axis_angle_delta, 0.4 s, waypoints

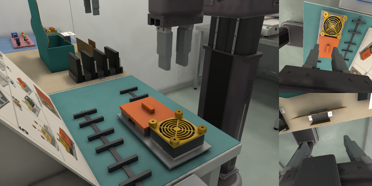R 322 -433 1059, 0 0 -100, 0 -100 0, 94. L 418 284 1030, 1 1 -100, 100 0 1, 35. Base. Camera 698 618 1173, -46 -77 -45, -85 52 -2

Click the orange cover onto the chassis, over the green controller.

right position: 0.0 0.0 0.0
left position: -0.7 2.0 1.4; rotation: 0.59 0.80 0.07 0.4
base: 0.0 0.0 0.0
